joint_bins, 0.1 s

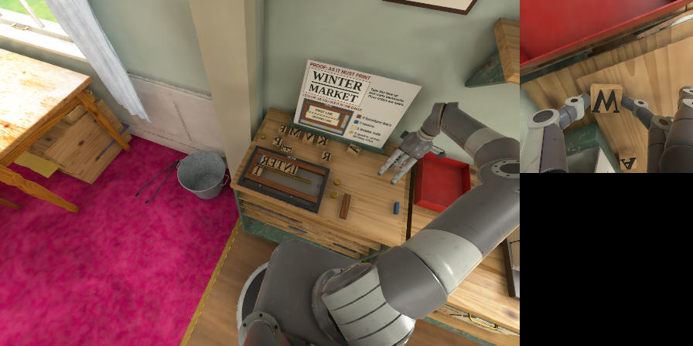R joints 42 78 52 61 -79 79 -171, 717 -212 41, -5 2 -100, -91 41 5, 51, tips 0 -39 176, 30 121 161, 0 35 178, -30 116 164. Torso joints 887. Base. Camera 2 180 879, 46 17 -87, 35 -94 0

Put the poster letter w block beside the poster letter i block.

128 128 128 128 128 128 128 60 128 128 128 128 125 130 128 128 128 128 128 129 128 128 128 128
